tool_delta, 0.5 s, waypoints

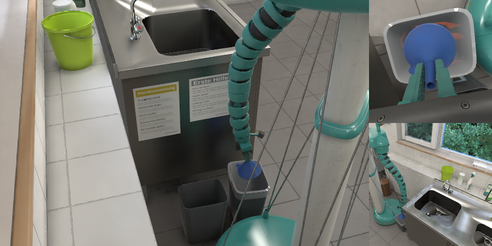R 265 1285 1463, 22 97 5, 17 2 -99, 17. Camera 1698, -1 59 81, 100 2 0

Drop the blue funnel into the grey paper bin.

R487501554500500500493
